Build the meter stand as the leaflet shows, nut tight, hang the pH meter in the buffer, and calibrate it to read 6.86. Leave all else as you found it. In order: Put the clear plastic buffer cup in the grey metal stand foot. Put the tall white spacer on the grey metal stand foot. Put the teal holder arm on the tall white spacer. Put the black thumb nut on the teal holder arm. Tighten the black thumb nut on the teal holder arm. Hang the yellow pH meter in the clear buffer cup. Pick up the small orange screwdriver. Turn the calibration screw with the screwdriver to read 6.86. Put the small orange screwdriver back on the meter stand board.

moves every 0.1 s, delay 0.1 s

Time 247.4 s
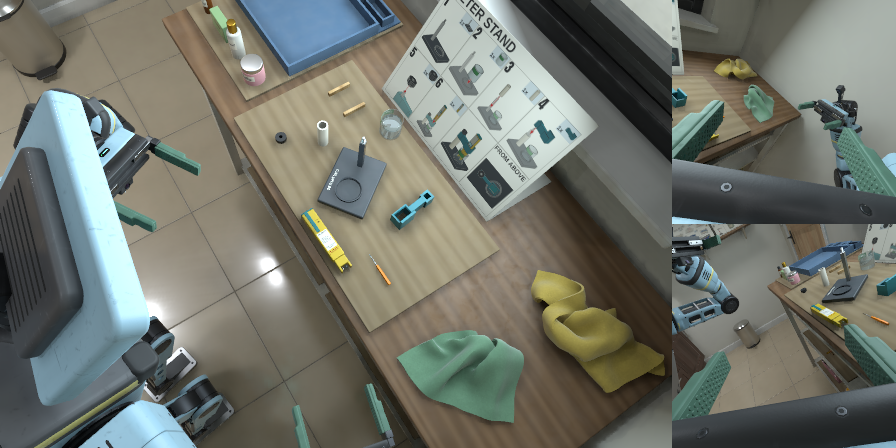C569 R503696253468515594593521528110e475745178 L445658321591513461465473410110e380714385

hold
R500498500 L500498500
R500493500e500492498 L499493499e499493500
R500486500e499485497 L499486499e498486499
R499480500e499480498 L499480499e497480499
R499476499501500499500e501477498 L499476500501500499500e497476499
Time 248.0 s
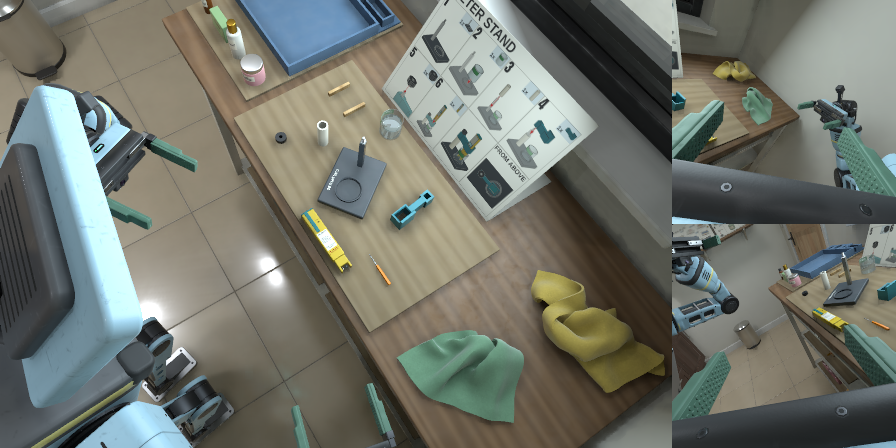C569 R503690253468515594594521528110e475739177 L444652321591513461465473410110e380707384

R500474499e502476497 L500474500e498475499
R500477500e501477498 L500477500e497477498
R500479500e499479499 L499479499e495479498
R500478500e499478499 L499478500e495478498
R500479500e499479499 L500479500e494479497
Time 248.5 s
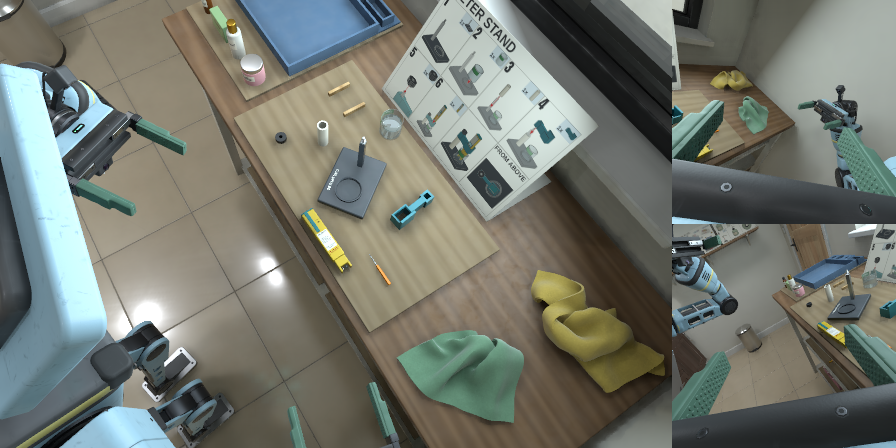C569 R503676253468514594594520529110e475726176 L444638320591513461465475410110e378694383

R500480499e498479499 L500480499e493480497
R500480499e497479499 L499480499e492480496
R499479500e497477499 L499479499e491479496
R499479500500500499500e497477498 L500479499e490478495
R500479500e497477498 L500479500e489479495
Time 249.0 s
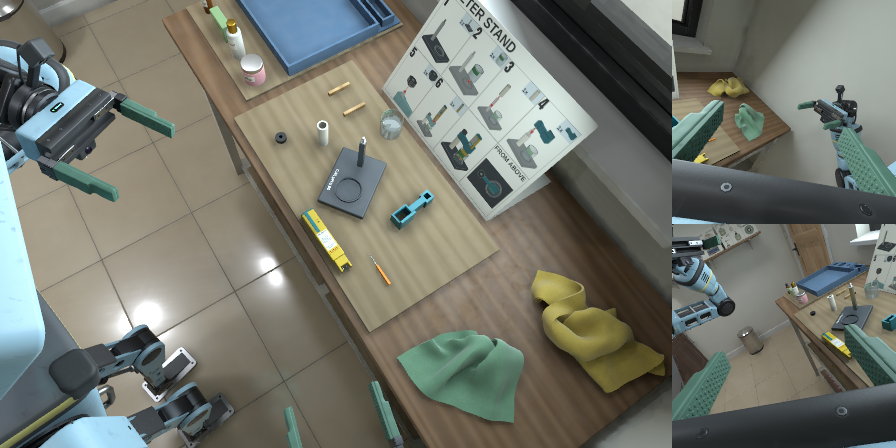C569 R503665252468514594594519529110e474713176 L443626320591513461465474410110e373682381

R501480500e497477497 L500481501e488481494
R501483500500500501500e496477496 L501483501e486483493
R501489501e493480496 L502490502e484488491
R502496501499500501500e493485496 L503496503499500501500e485494492
R502502501 L503502503
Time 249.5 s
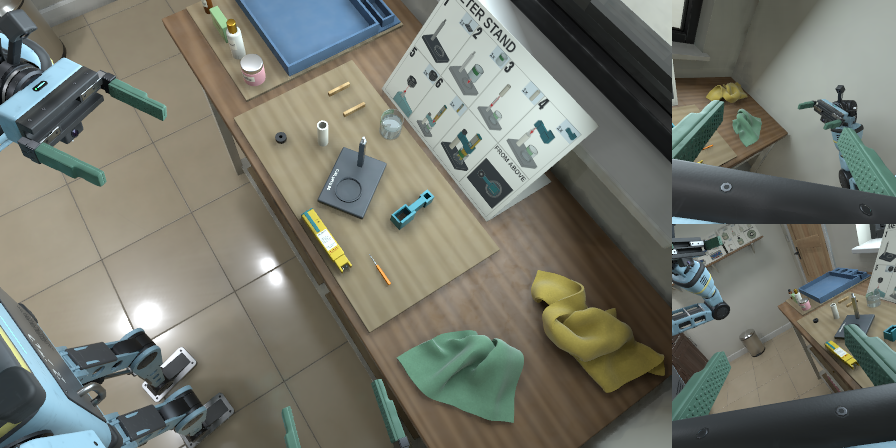C569 R503657253468514594594520529110e472703174 L444618320591513461465474410110e367675378

R501503501499500501500 L502504502
hold
hold
hold
B502500500
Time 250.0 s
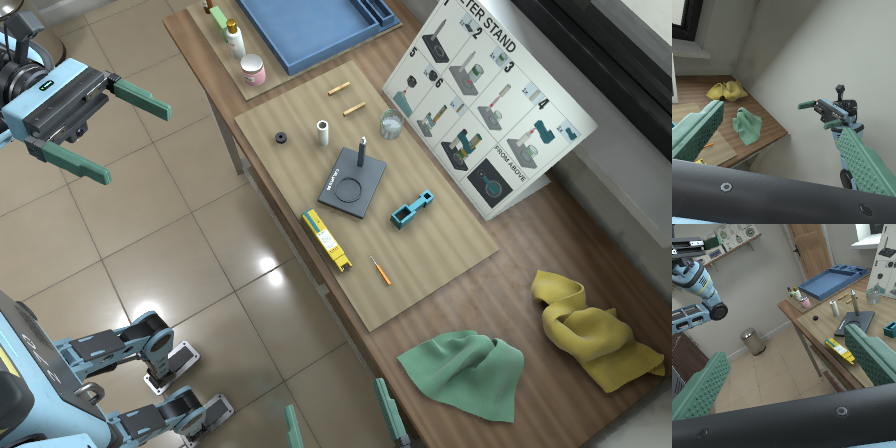C569 R503658253468515594593522529110e472702174 L445620321591513461465473410110e365675377

B510501497
B522502494
B535503491
B547504489
B555505486
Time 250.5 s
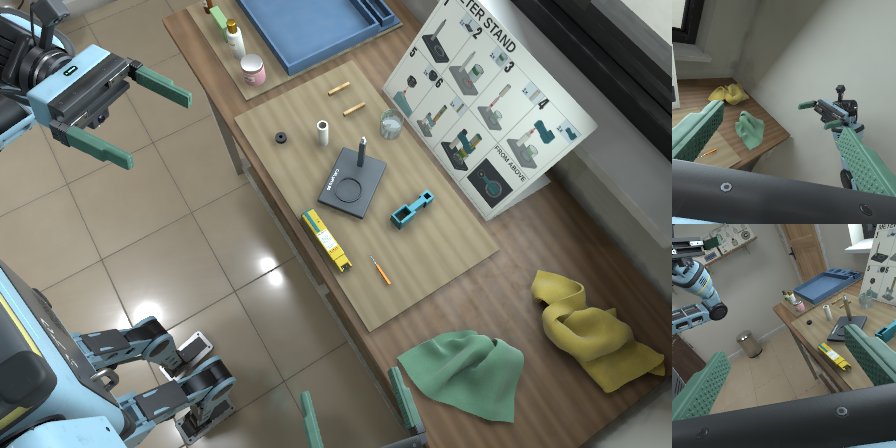C569 R512658260471515594594521526110e479702182 L455619330590513458463474411110e378675388

B559506485
B561506484
B560505485
B556504486
B549504488
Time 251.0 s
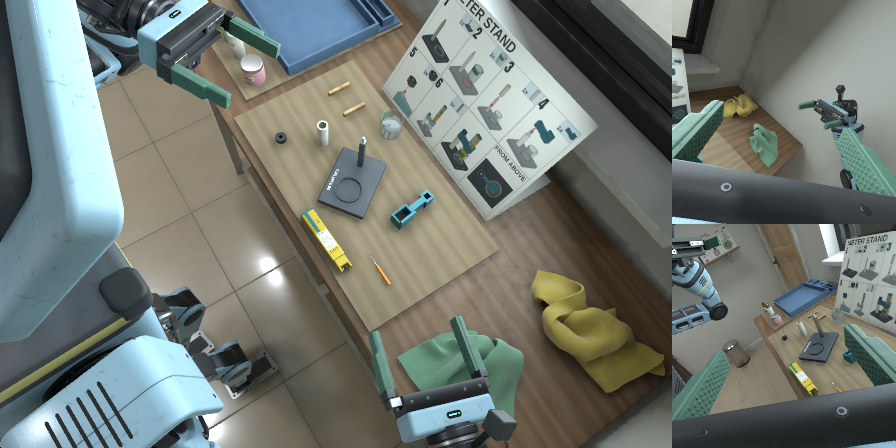C569 R535658278476515596595522521110e496702201 L482620351587513453458473413110e407675412

B540504490
L497498498500500500500 B528503493
B515501496
hold
hold
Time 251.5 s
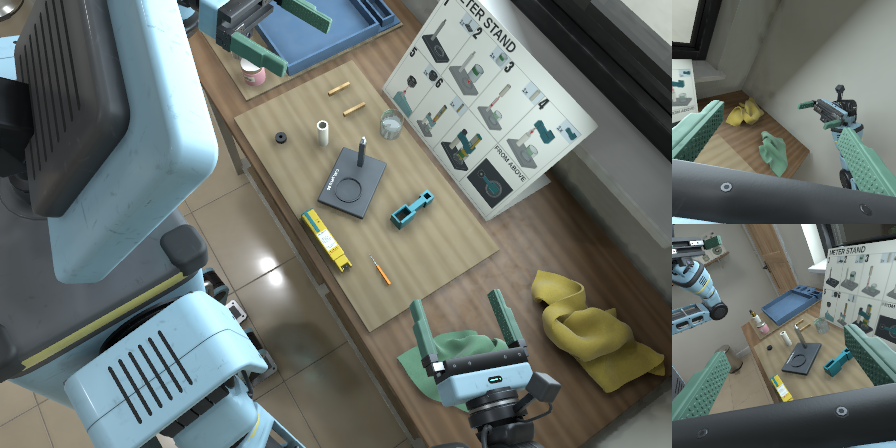C569 R545658284478515596596522518110e504702208 L494620358586513451456473415110e420675422

hold
hold
L502501502
hold
hold
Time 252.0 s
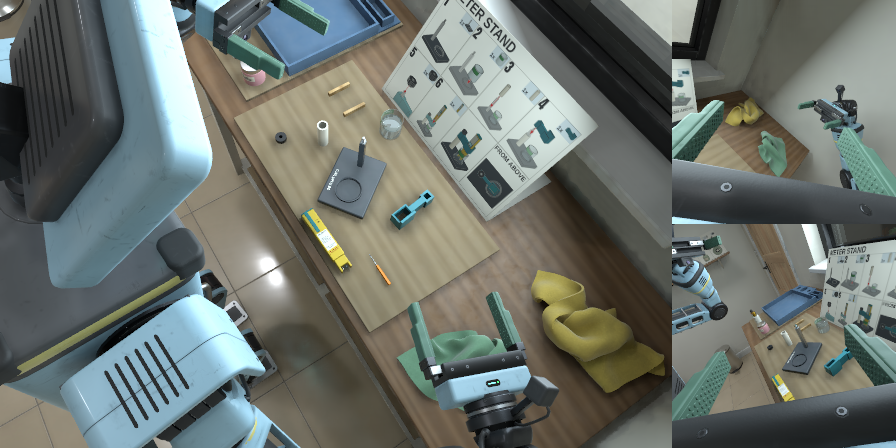C569 R544658284478515596596522518110e504702208 L493620358586513451456473414110e420675421

hold
hold
hold
L503508503500500500470
L506517507
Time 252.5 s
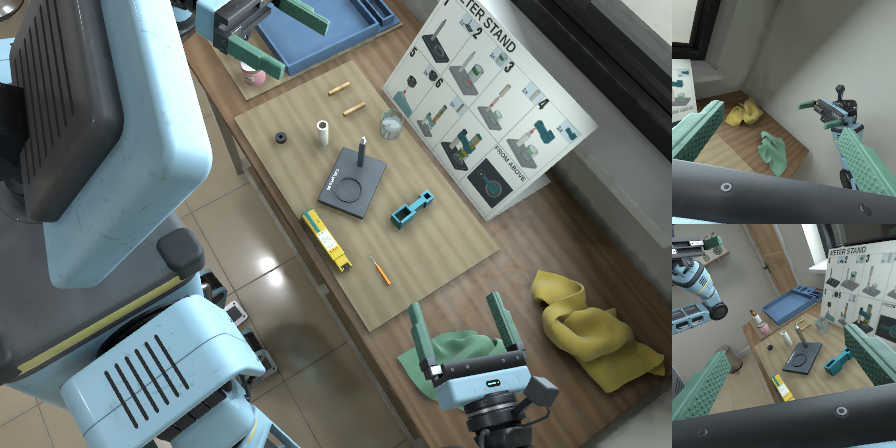C569 R544658283478515596596522518110e504702208 L493621358586513451456473414102e419676421

L511529513501499501500
L515538517501499502500
L516543519501498502500
L517545519502497503500
L517546519503497504500
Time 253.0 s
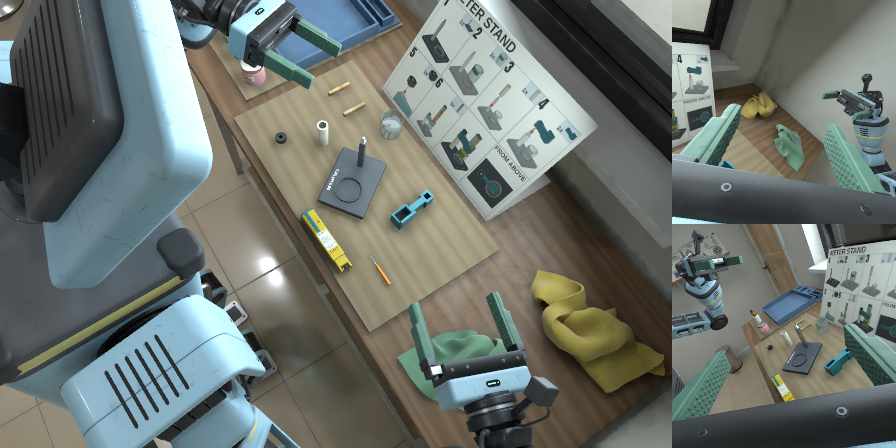C569 R544658284478515596596522518110e504702208 L500639366587517454459473413080e412687420

L517545519503497504500
L517546520503496505500
L517546521504495506500
L517547521505494507500
L517547521505494508500
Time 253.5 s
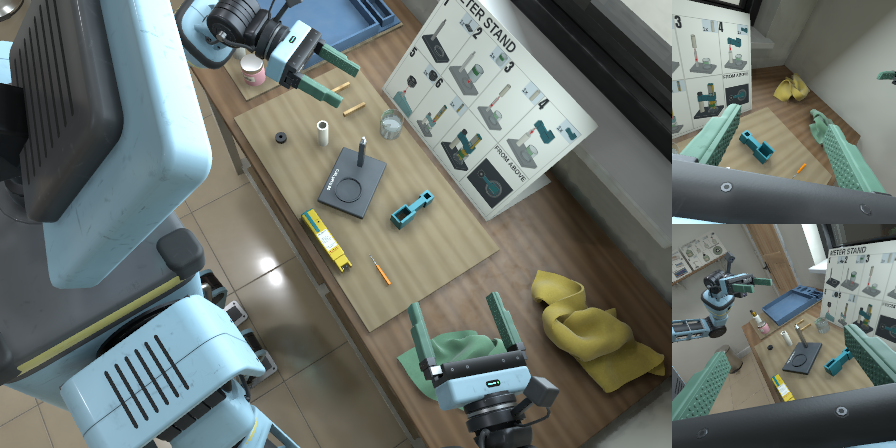C569 R544658284478515596596522518110e504702208 L511667379588530463469476408080e403697418

L517547520505493509500
L516546520506492509500
L516547521507491510500
L516547522508491511500
L516547522508491512500
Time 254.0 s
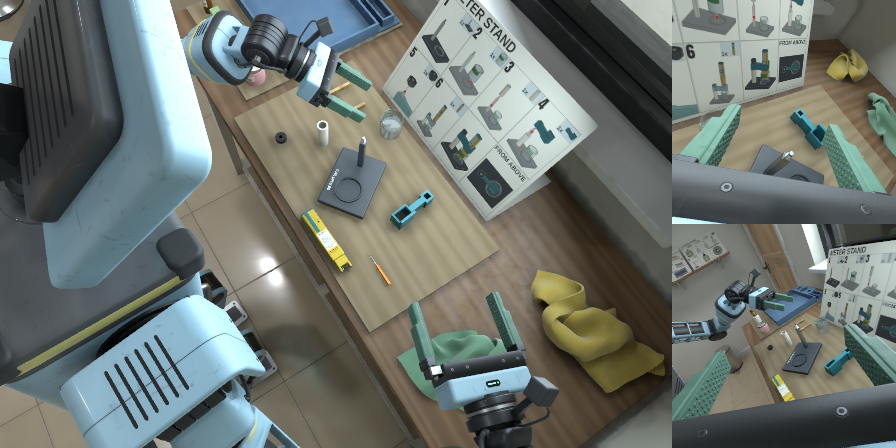C569 R544658284478515596596522518110e504702208 L520694391585549481488484402080e405700415

L515545522508490512500
L514543521508490512500
L512539519508490512500
L509530514507492510500
L506521510505494507500
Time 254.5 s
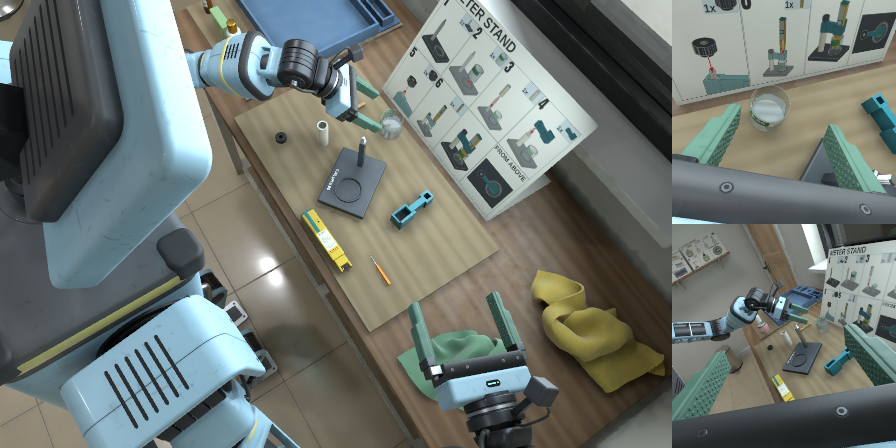C569 R544658284478515596596522518110e504702208 L527716401573568503507497400080e414700410

L503510506503497503500
L501502501501499501500
hold
hold
L505505501
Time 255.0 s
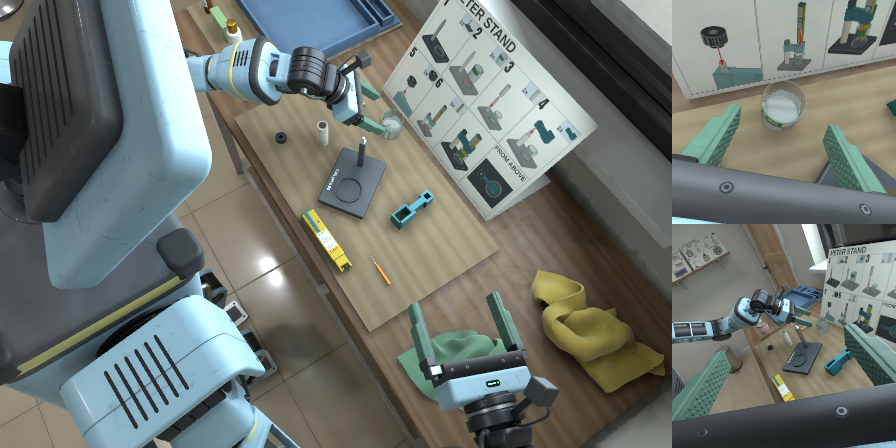C569 R544658283478515596596522518110e504702208 L528719403571570507510500401080e415700409

L511511502
L517516502
L520519502500500500494
L519519502
L516516501
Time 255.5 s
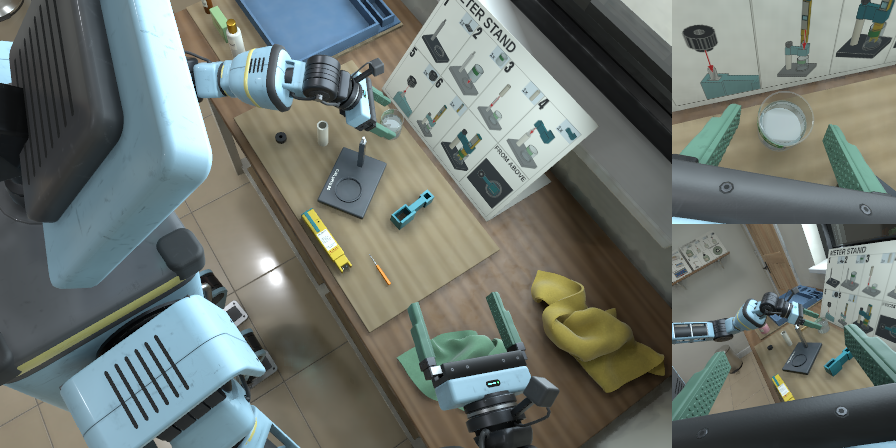C569 R544658283478515596596522518110e504702208 L537727404571570507510500401074e422700405

L513513501500500499494
L510510501
L506505501
L502501500
hold
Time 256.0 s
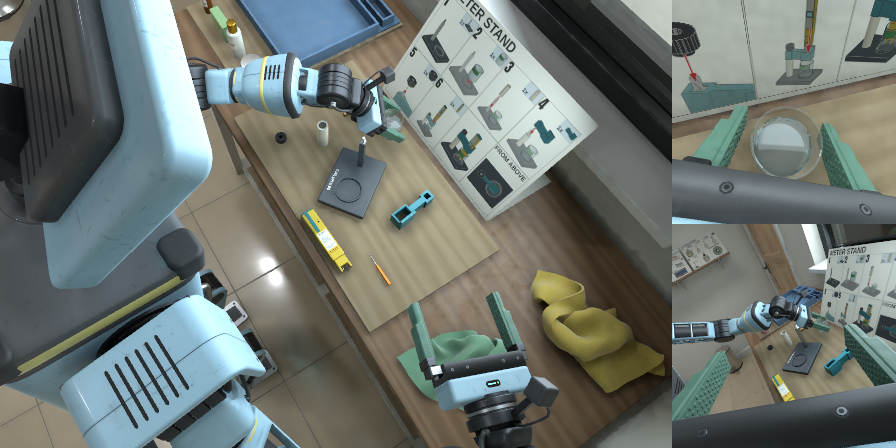C569 R544658283478515596596522518110e504702208 L542732405571570507510500401068e426699402

L499500500500500500494
hold
L500500500500500500494
hold
L500500500500500500494
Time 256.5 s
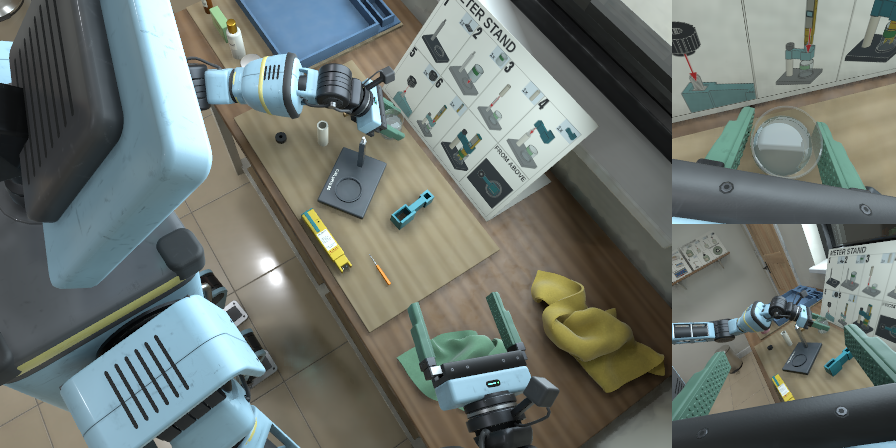C569 R544658283478515596596522518110e504702208 L541732405571570507510500401056e425699402

hold
L500500500500500500494
hold
hold
hold
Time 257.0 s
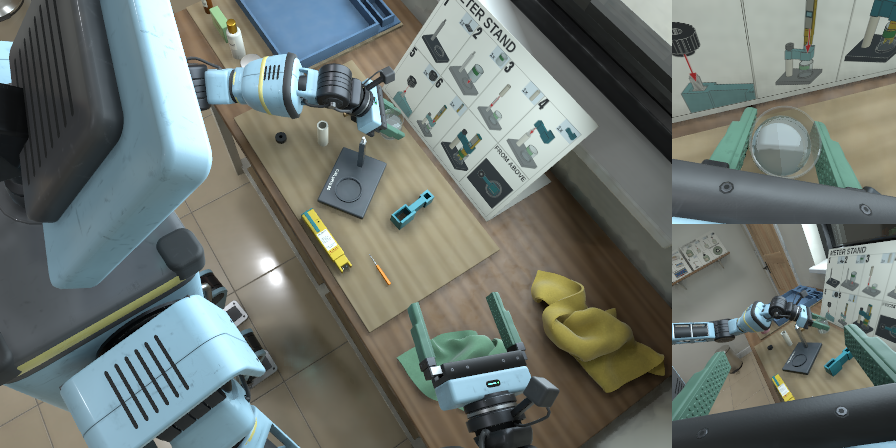C569 R544658283478515596596522518110e504702208 L541732405571570507510500401051e426699402

L500491500
L501481499
L504469494500501500500
L505463488500502500500
L507460483500503500500
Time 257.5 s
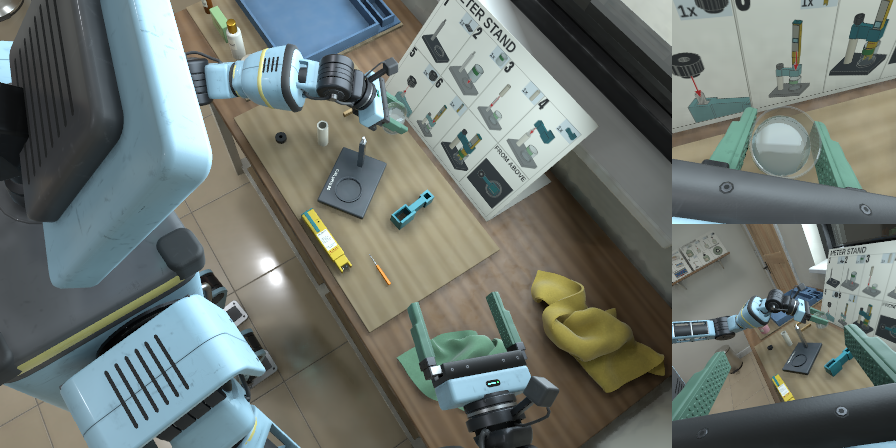C569 R544658284478515596596522518110e504702208 L543719402572570506509500400051e428695403

L508462480500503501500
L509463477500503501500
L507465473500504500500
L504471469500504500500
L502476464500503500500
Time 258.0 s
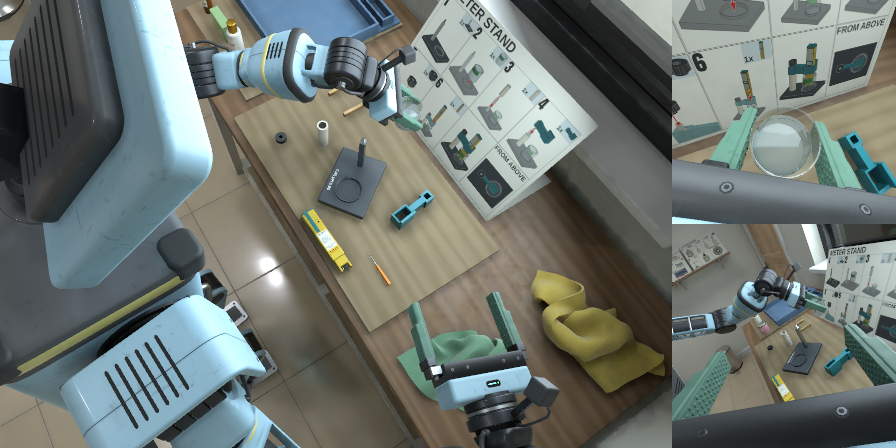C569 R544658284478515596596522518110e504702208 L547700388571570501502500400051e436687401

L496484461500503500500
L489491460500504500500
L480500464500504500500
L472507469500504500500
L469516477499503500500
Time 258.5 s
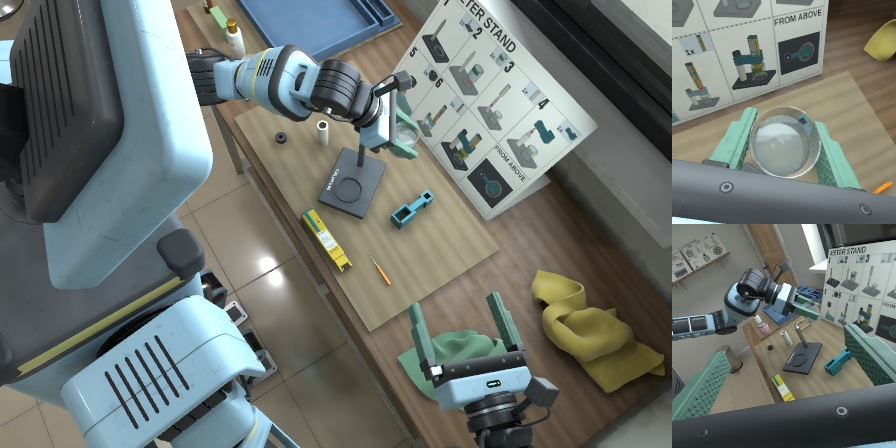C569 R544658283478515596596522519110e504702208 L539697367571570497495500400051e436690399

L469523484499503500500
L471530490500504500500
L473534494500504500500
L475535497500504500500
L477535499500503500500
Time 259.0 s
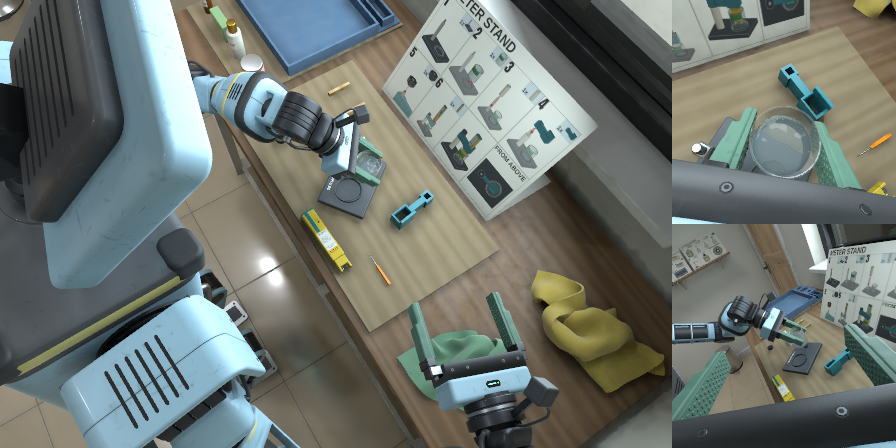C569 R544658283478515596596522518110e504702208 L523713362571570492488500401051e422703402

L481530500500502500500
L486522500499502500500
L493511500
hold
hold
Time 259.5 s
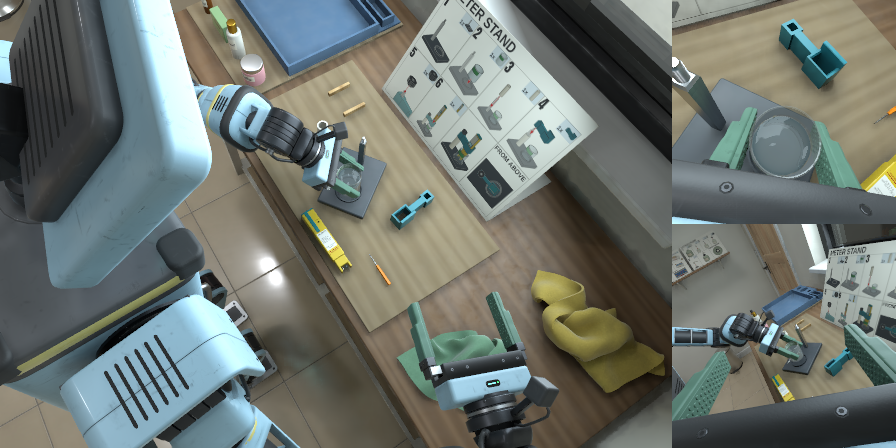C569 R544658284478515596596522518110e504702208 L517723362571570489486499401051e413708403

hold
hold
hold
hold
hold
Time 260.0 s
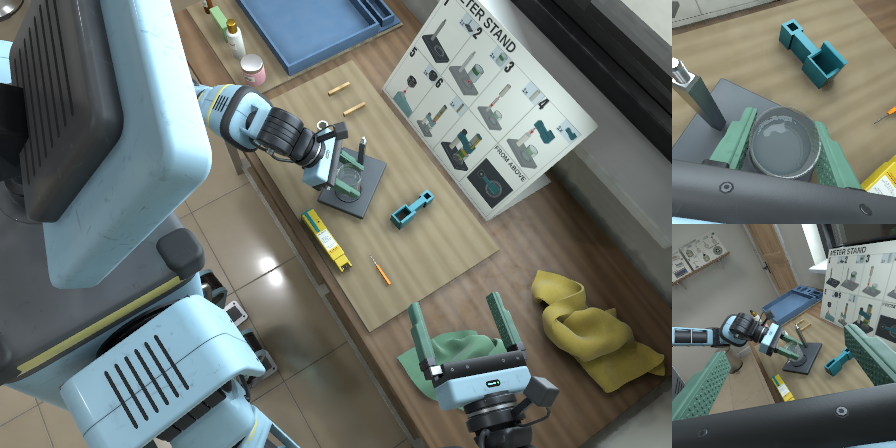C569 R544658284478515596596522518110e504702208 L517723362571570489486499401051e413708403

hold
L501504500
L501507500
L500508499
L500507500501500500500
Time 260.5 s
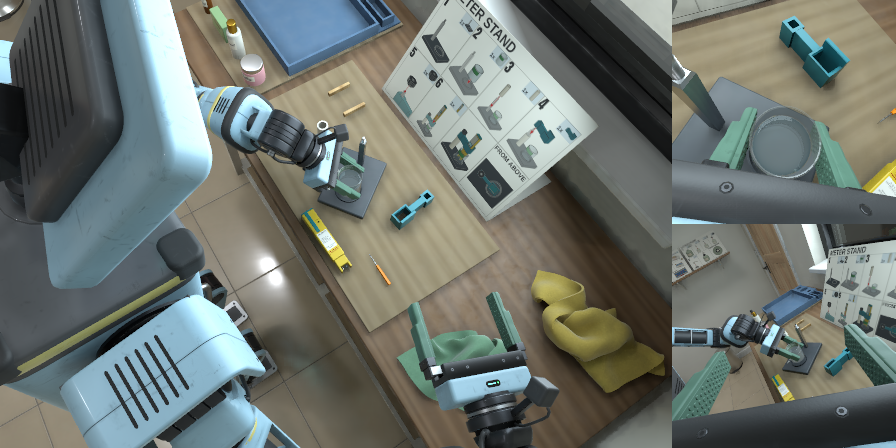C569 R544658284478515596596522518110e504702208 L517726362571570489486499401051e413708402

L500506500
L500505500
hold
hold
hold
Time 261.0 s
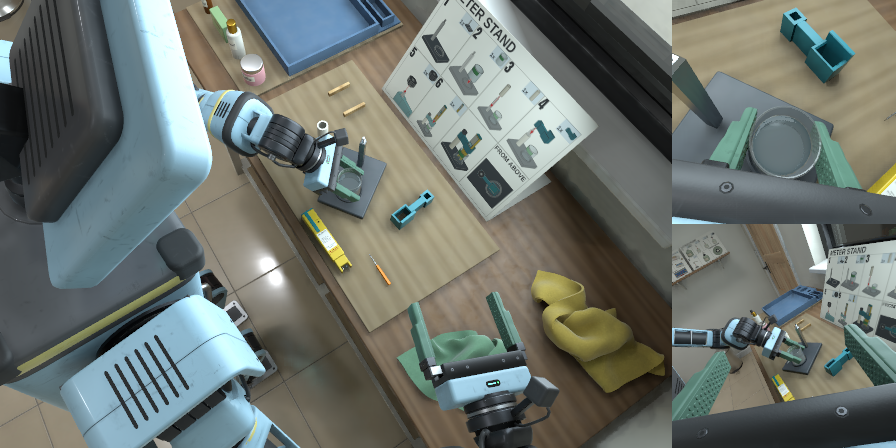C569 R544658283478515596596522518110e504702208 L517728362571570490486500401051e412709402

L500500500500500500517
hold
hold
hold
L496496501
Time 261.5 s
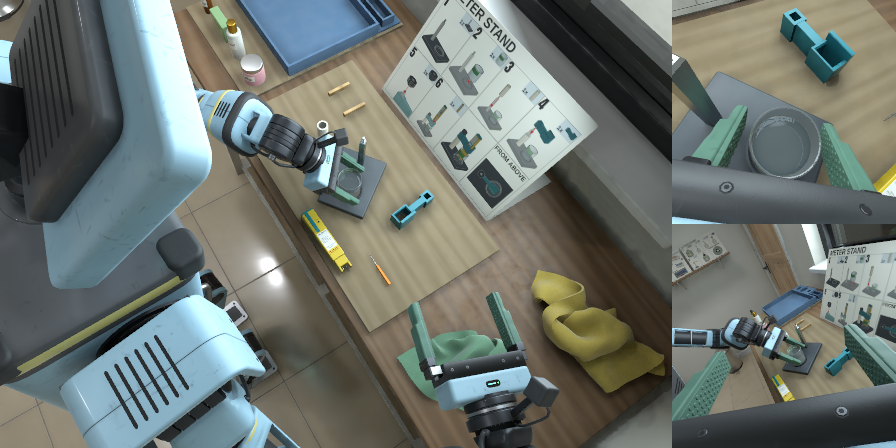C569 R544658283478515596596522518110e504702208 L517728362571570490486500401068e412709402

L490490502
L480481504
L470473505
L462475510500497501494
L457486518500493502500
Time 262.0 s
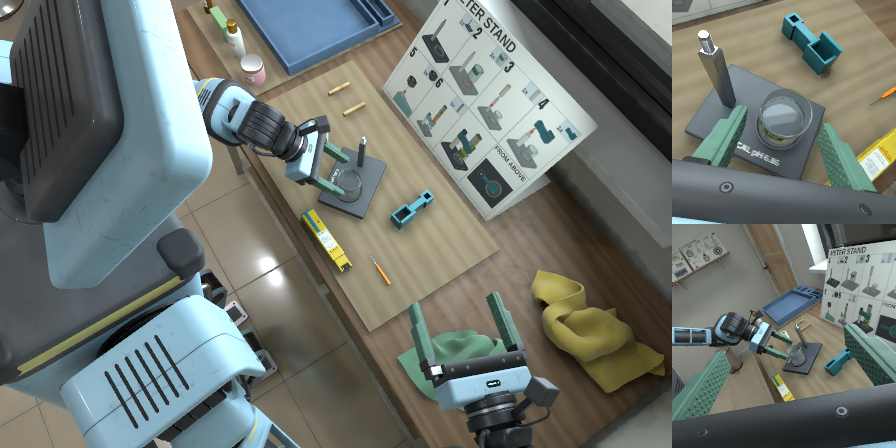C569 R544658283478514596596522519110e504702208 L504717364571570491488500401063e405707408

L458497528500491502494
L464502539500489502500
L477504546500489502500
L491504550500489502500
L502503544500491501500
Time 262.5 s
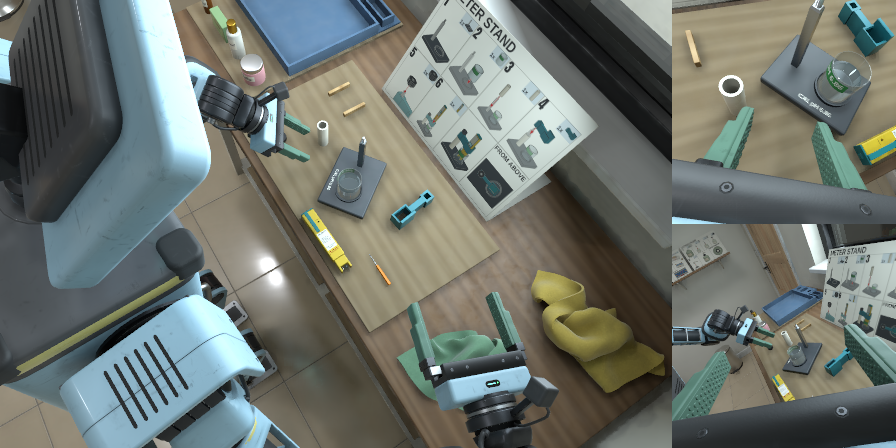C569 R544658283478514597596522518110e504702208 L488717386569572505507500400057e386704416

L507502531500493501500
L507501517500496501497
L503500506
hold
L500500500
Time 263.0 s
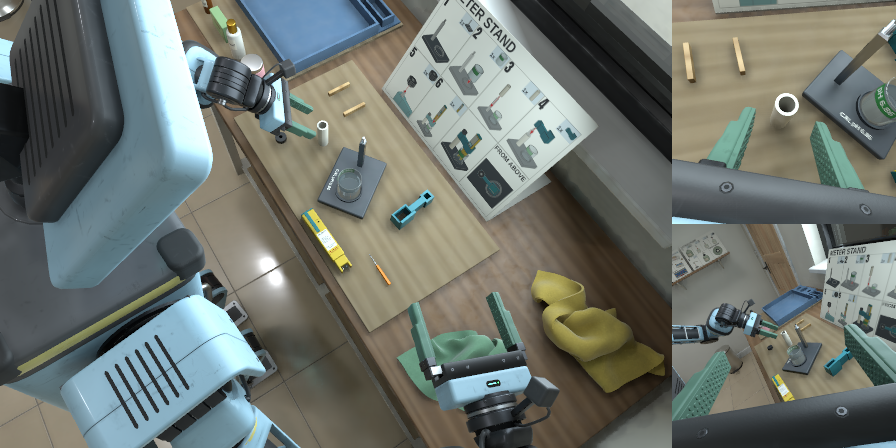C569 R544658283478515596596522518110e504702208 L490717395568573509513500401054e386703418

hold
hold
L500500500
hold
hold
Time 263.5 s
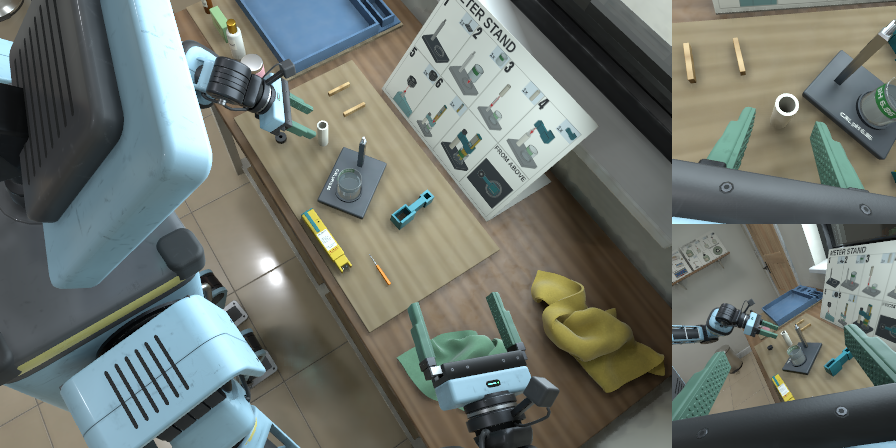C569 R544658283478515596596522518110e504702208 L491717395568573509513500401054e386703417

L507507501
L514515501500500500490
L518520501
L520520502500500500488
L517518502
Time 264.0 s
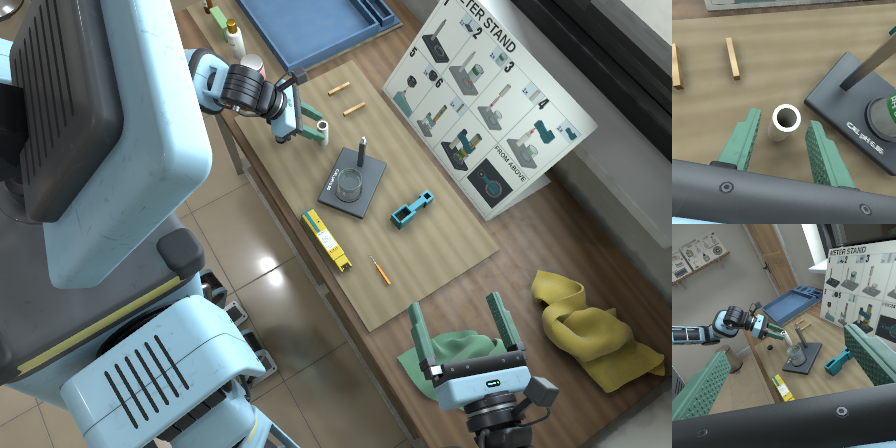C569 R544658283478515596596522518110e504702208 L498725396568573509514500401041e390706414

L513514501
L507508501
hold
hold
L500500500500500499460
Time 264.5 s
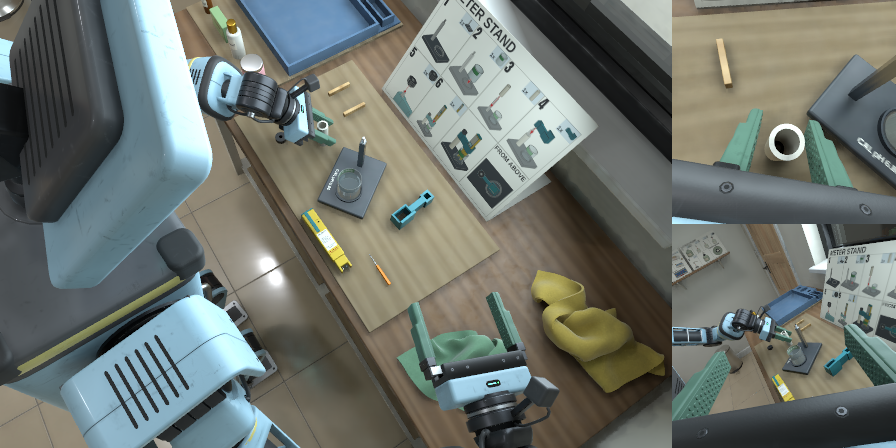C569 R544658283478515596596522518110e504702208 L502729396568573509513500401041e393707413

L500500500
hold
hold
hold
hold
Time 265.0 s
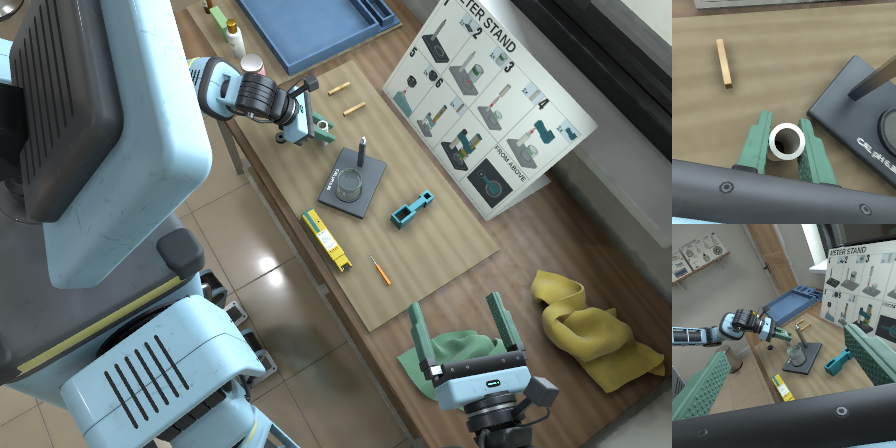C569 R544658283478515596596522518110e504702208 L502729396568572509513500401024e392707413

L500491500
L500479500e506491507
L502465499500501500500e511485510
L504455497500502500500
L506449494500504500500
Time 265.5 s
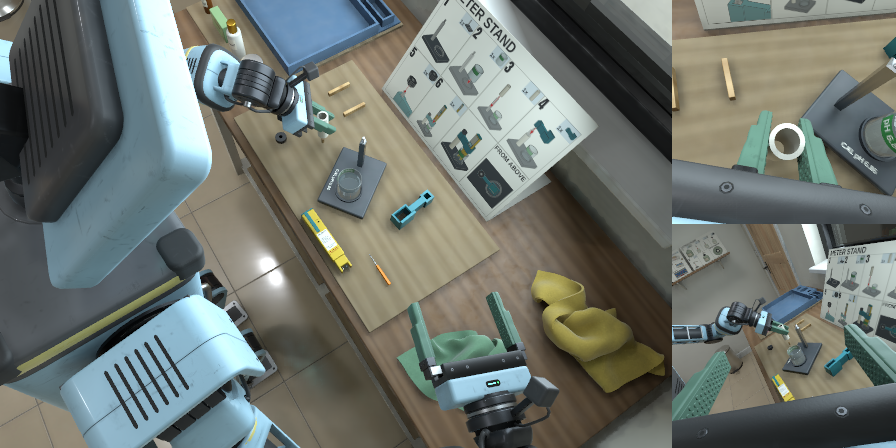C569 R544658284478515597596521518110e504702208 L502715396569572508512500401024e397701416

L510451491500505501500
L518458485500506501500
L526468478500506500500
L534483472500506500500
L537494470500505500500
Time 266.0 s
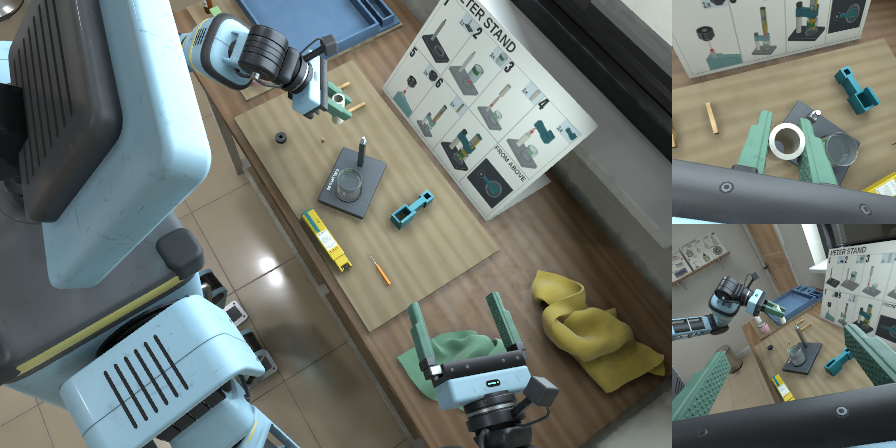C569 R544658284478515596596522518110e504702208 L514695386568573501501500400024e416692415

L530499476500504499500
L519500485
L508500493500501499500
L502500498
hold
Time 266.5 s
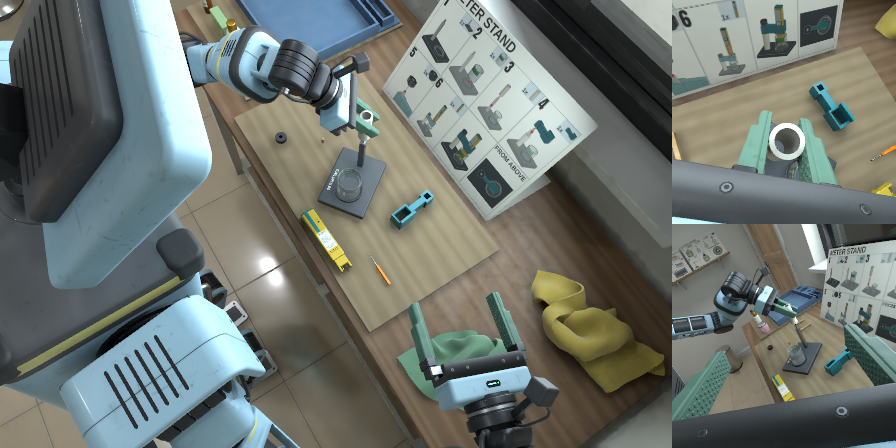C569 R544658284478515596596522518110e504702208 L523695378569572498497500400024e425691410

hold
L500508500
L500515500
L500516500
L500515500
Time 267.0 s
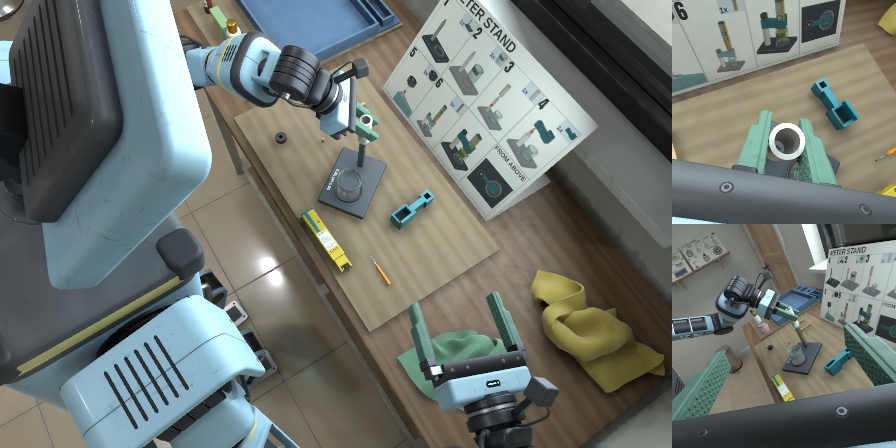C569 R544658284478515596596522518110e504702208 L524700378569572498497500400024e423693409

L500523500500500501500
L500531500
L500533500
L499533500
L499532500
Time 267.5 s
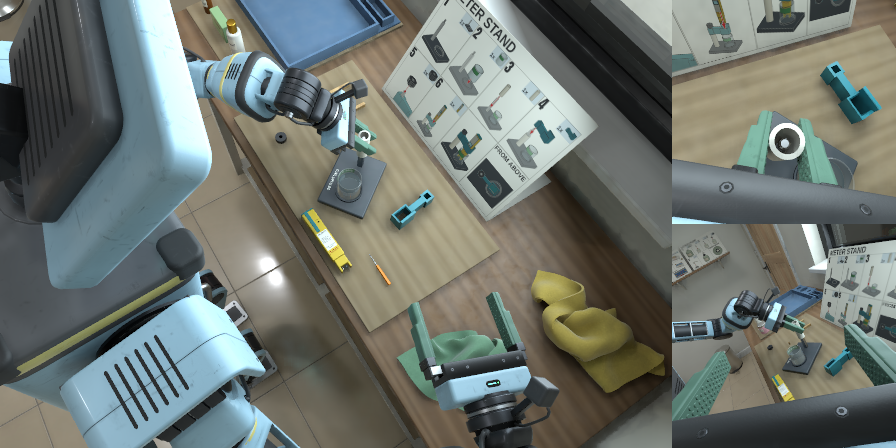C569 R544658283478515596596522518110e504702208 L524716378568573498497500400024e418700407

L500529500
L500520500
L500512500
L500505500
hold
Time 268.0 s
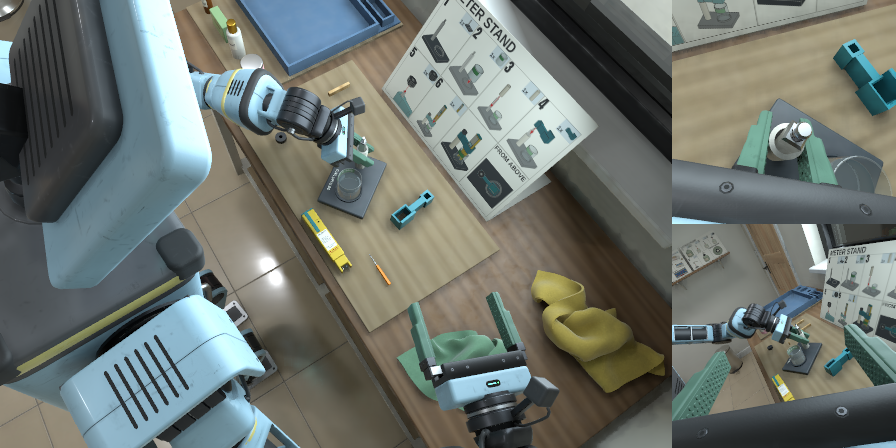C569 R544658283478515596596521518110e504702208 L524725379568573498497500400024e416704405

hold
L500501500500500500518
hold
hold
L500499500
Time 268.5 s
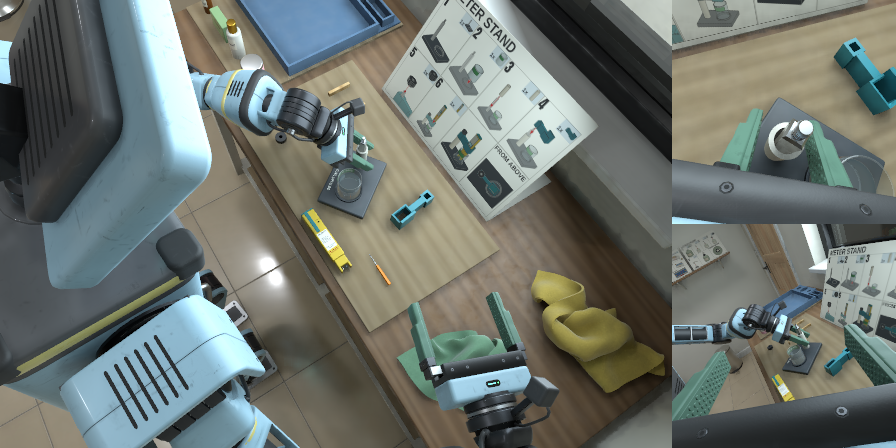C569 R544658283478515596596522518110e504702208 L523726379568573498497500400042e416704405

R500504504498501500460 L497495500
R501510511496503501460 L491489501
R501518520492506501460 L482481501
R502527530488509501500 L473472502500500499500
R503533535486511502500 L469468504499502496528
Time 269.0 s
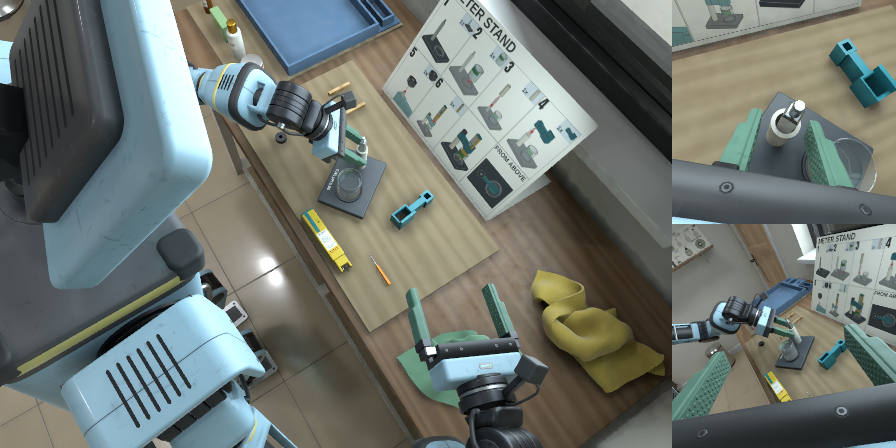C569 R544666292486526596597524508099e503701206 L516717379569572498497500400042e411702409

R503535536486512502460 L469471507498505491500
R502535537486512502468 L470474509497507486500
R502534537486513502500e514488502 L470475510497507484500
R503533536486513501500e518490509 L471476510497507484500
R503533535487513501500e520493516 L471477509497508484500
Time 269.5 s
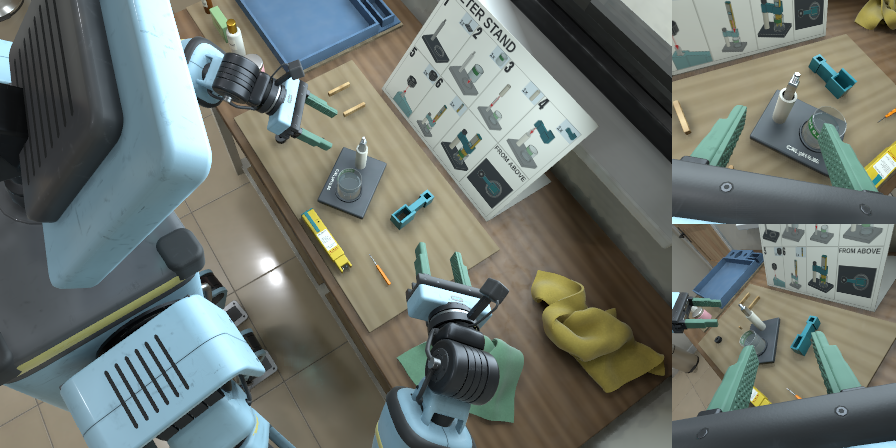C569 R545685312505551586594526479052e509695207 L499702383584553487485498401070e387701419

R504534534487514501500e520501526 L471476509497508484500
R503535535487514501500e519510537 L470476510497507484500
R503533535487514501500e516516546 L474478509498506486500
R503533534487514500500 L481483506498504489500
R503533534487514500500 L489490504499502493500
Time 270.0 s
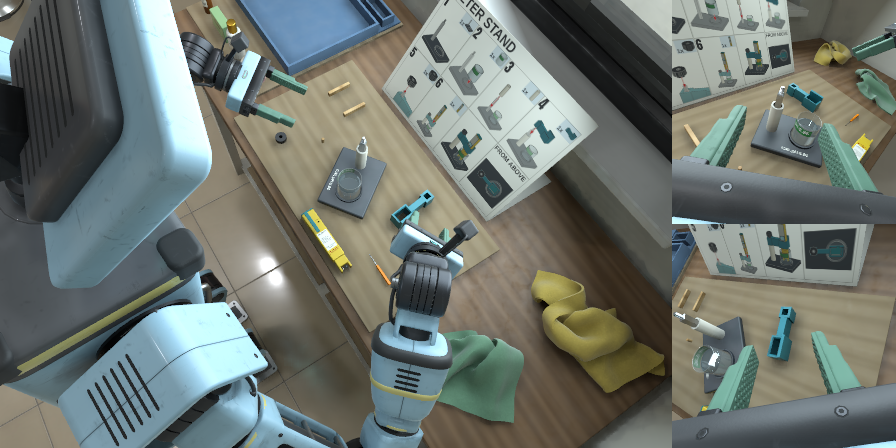C569 R547704332525570567585518450052e518701228 L484690388593528475474500404070e361692423

R503533534488515500500 L495497502499501497500
R502532534488515500500
R501532534488514499500
R501527530490512499500
R501520522492510499500e502497532
